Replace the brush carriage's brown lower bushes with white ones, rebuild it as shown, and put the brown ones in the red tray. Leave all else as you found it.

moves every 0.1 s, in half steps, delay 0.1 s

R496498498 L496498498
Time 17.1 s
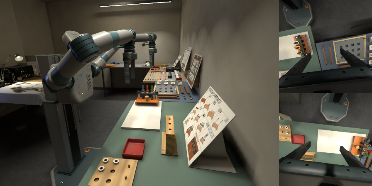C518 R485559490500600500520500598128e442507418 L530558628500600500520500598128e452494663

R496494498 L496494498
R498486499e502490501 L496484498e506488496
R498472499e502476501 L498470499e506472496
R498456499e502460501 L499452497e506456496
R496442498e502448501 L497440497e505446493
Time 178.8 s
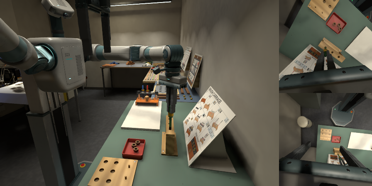C518 R467511380500600500521500598128e404473332 L535579418500600500442500581011e497518495

L494390547
L493426586
L492456620e549486628
L491482643e550500652
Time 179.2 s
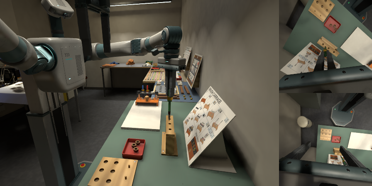C518 R467511380500600500521500598128e404473333 L535562426501600500442500581011e499508501

L491494656
L488500657
L488500657
L488498657
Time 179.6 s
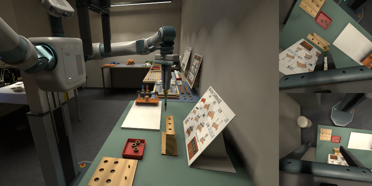C518 R467510380500600500521500598128e404472332 L533561449501600499442501581011e507508527

L488498657
L490500658e495494651
L489500660e486482650
L489500660e477478646
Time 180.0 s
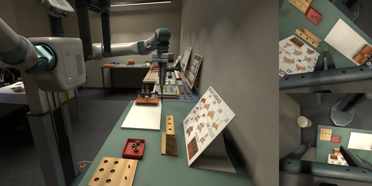C518 R467510380500600500521500598128e403473332 L532561473501600500442501581011e508510551

L488500657
L488500657
L491498656
L491498656
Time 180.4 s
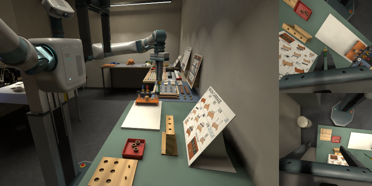C518 R467511380500600500521500598128e403473332 L530561494501600500442501581011e504508574

L488500657
L488500657e439508624
L489498655e431502621
L489498655
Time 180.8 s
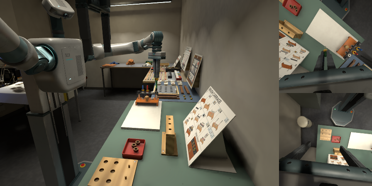C518 R467510380500600500521500598128e403473332 L529561522500600500442501581011e495510596

L489498653
L489498653
L489498653
L489498653
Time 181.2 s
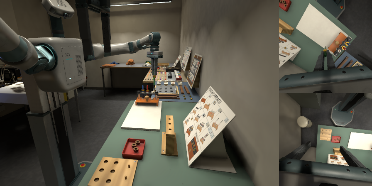C518 R467510380500600500521500598128e403473332 L527561546500600500442500581011e482511614

L489502649
L490518630
L491534602
L494544567e459512533
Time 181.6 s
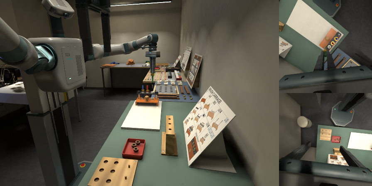C518 R467510380500600500521500598128e403473332 L526562566500600499442501581011e469513627

L496544535e478508517
L498530514
L497516503
hold
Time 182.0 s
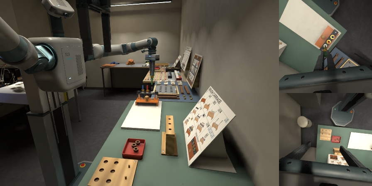C518 R467510380500600500521500598128e404473332 L526569575500600500442500581011e463514631

hold
hold
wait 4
L497498497
hold
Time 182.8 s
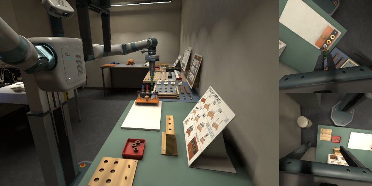C518 R467510380500600500521500598128e404473332 L525570575500600500442500581011e463515632

hold
hold
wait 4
L498512499
L500528500
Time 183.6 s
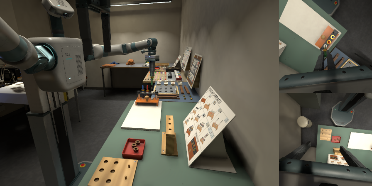C518 R467510380500600500521500598128e404473332 L525570574500600500442500581011e463515631

L498546499
L498554499
L498554499
L498548499
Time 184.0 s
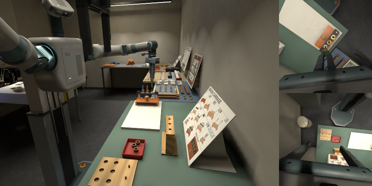C518 R467510380500600500521500598128e404473332 L525575574500600500442500581011e463517632

L498532499
hold
hold
hold
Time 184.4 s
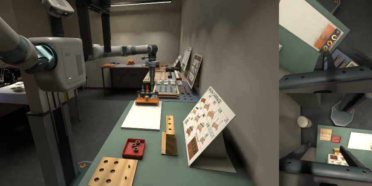C518 R467510380500600500521500598128e404473332 L526582574500600500442500581011e463519632

hold
hold
L497514501
L497532501
L497552501
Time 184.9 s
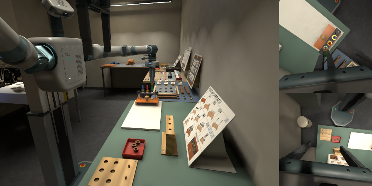C518 R467510380500600500521500598128e404473332 L526584574500600500442500581011e463519632

L498560499
L498560499
L498552499
L498542499
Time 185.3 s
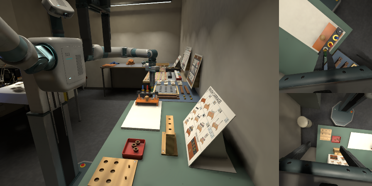C518 R467510380500600500521500598128e404473332 L526593574500600500442500581011e463522632

L498532499
hold
L498510499500500500518
hold
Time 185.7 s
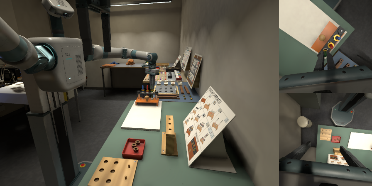C518 R467510380500600500521500598128e404473332 L526598574500600500442500581011e463524631

hold
hold
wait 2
L496476498
L496450500501500498540
